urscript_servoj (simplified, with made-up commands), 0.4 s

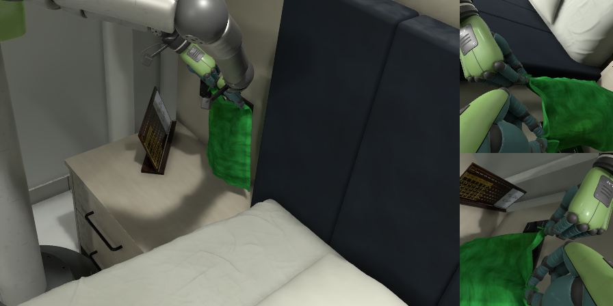R joints 86 56 -130 87 4 11 28, 579 -305 816, 55 -7 -83, 13 99 0, 0, tips 17 40 123, 19 55 124, 7 45 63, -10 43 56, -22 42 51. L joints 46 -2 -70 69 25 -44 -25, 578 -181 816, 55 7 -83, -12 99 0, 0, tips 15 -38 124, 17 -52 124, 7 -45 63, -10 -43 56, -22 -42 51. Camera -282 -1161 1577, 56 56 -61, 76 -65 9
right: servoj([1.5035, 0.9799, -2.2706, 1.5231, 0.0705, 0.1843, 0.4872])
right: rq_move(255)
right: set_thumb([0.017, 0.040, 0.123])
right: set_index([0.019, 0.055, 0.124])
right: set_middle([0.007, 0.045, 0.063])
right: set_ring([-0.010, 0.043, 0.056])
right: set_little([-0.022, 0.042, 0.051])
left: servoj([0.7997, -0.0270, -1.2193, 1.2073, 0.4287, -0.7712, -0.4322])
left: rq_move(255)
left: set_thumb([0.015, -0.038, 0.124])
left: set_index([0.017, -0.052, 0.124])
left: set_middle([0.007, -0.045, 0.063])
left: set_ring([-0.010, -0.043, 0.056])
left: set_little([-0.022, -0.042, 0.051])

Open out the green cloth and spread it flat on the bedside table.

right: servoj([1.4535, 0.9762, -2.1991, 1.4897, 0.0726, 0.1685, 0.4505])
right: set_thumb([0.017, 0.058, 0.116])
right: set_index([0.020, 0.038, 0.117])
right: set_little([-0.021, 0.042, 0.051])
left: servoj([0.8458, -0.0343, -1.2724, 1.1565, 0.4071, -0.7190, -0.3684])
left: set_thumb([0.018, -0.059, 0.115])
left: set_index([0.020, -0.035, 0.116])
left: set_ring([-0.010, -0.044, 0.056])
left: set_little([-0.022, -0.042, 0.050])
